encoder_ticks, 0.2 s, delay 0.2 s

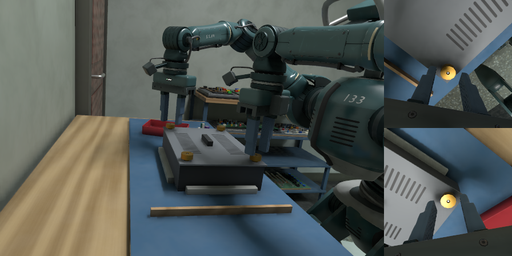R joints 131 13 -133 72 -42 80 172, 530 -113 102, -1 -1 -100, 73 -69 0, 37. L joints 123 37 -100 111 -62 91 -169, 382 122 103, -1 1 -100, -87 -49 0, 37. Torso joints 249. Base. Camera 648 643 272, -22 -94 -24, -97 20 10
3536,2199,538,2869,1566,2956,4004,37,3444,2467,906,3308,1340,3080,123,37,249,0,0,2048

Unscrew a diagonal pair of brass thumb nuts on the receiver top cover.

3525,2201,532,2884,1560,2933,4015,37,3432,2471,893,3325,1321,3060,127,37,249,0,0,2048
